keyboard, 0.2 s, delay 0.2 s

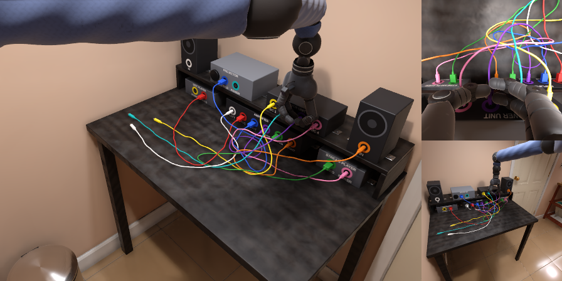R 274 627 945, 2 100 2, -63 0 77, 0, tips 0 -14 160, 15 4 161, -15 11 161. Base. Camera 775, 1 60 80, 100 -1 0

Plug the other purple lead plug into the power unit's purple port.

> d4 w3
